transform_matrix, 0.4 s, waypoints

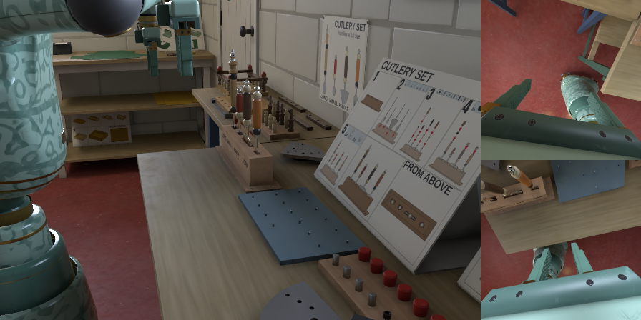R 412 -227 270, 1 0 -100, 0 -100 0, 40. L 387 318 190, 0 0 -100, 0 -100 0, 110. Base. Camera 295 -1134 402, 22 92 -33, 97 -24 -1
right matrix: 1.000 0.003 0.011 0.412 0.003 -1.000 -0.003 -0.227 0.011 0.003 -1.000 0.270; gripper: 0.040
left matrix: 1.000 0.002 -0.004 0.387 0.002 -1.000 0.000 0.318 -0.004 0.000 -1.000 0.190; gripper: 0.110
base: 0.000 0.000 0.000

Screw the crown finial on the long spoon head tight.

right matrix: 1.000 0.003 0.006 0.408 0.003 -1.000 -0.004 -0.229 0.006 0.004 -1.000 0.269
left matrix: 1.000 0.002 -0.004 0.388 0.002 -1.000 0.000 0.318 -0.004 0.000 -1.000 0.190
